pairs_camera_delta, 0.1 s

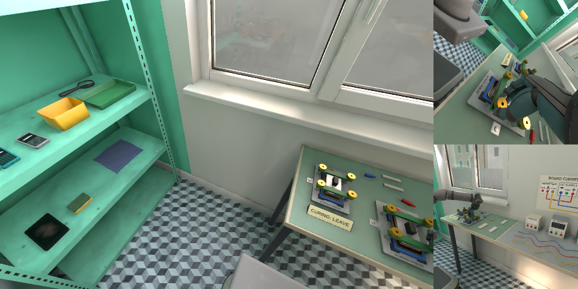R 603 278 469, 0 70 71, -80 -42 42, 19, tips 13 22 105, 18 54 105, 3 52 106. Base. Head 26 45. Camera 593, 0 -70 -71

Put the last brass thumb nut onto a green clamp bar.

position x=+0 y=+1 z=+2 rotation rx=+0.1 ry=+1.6 rz=+1.6 grip=-15 thumb thumb_x=-1 thumb_y=+9 thumb_z=-2 index index_x=+0 index_y=-3 index_z=-1 middle middle_x=+0 middle_y=-6 middle_z=-3 | base forward=+0 left=+0 turn_left=+0.0 | head pan=-0.1 tilt=+0.0
